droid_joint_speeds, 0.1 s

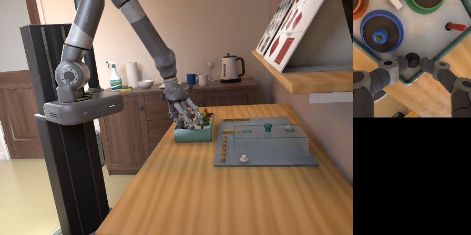R joints -49 20 -4 133 -15 21 61, 380 292 77, 18 7 -98, 96 -22 16, 16, tips 0 -18 174, 30 95 175, 0 21 177, -30 108 170. Torso joints 702. Base. Camera 1184 -564 422, -67 69 -26, 73 68 -9

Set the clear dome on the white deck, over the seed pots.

[0.02, -0.07, 0.01, 0.02, -0.01, 0.05, -0.04, 0.86, 0.000, -0.017, 0.011, 0.000, 0.071, -0.056, 0.000, 0.006, 0.011, 0.000, 0.035, -0.034, 0.000, 0.000, 0.000, 0.00]
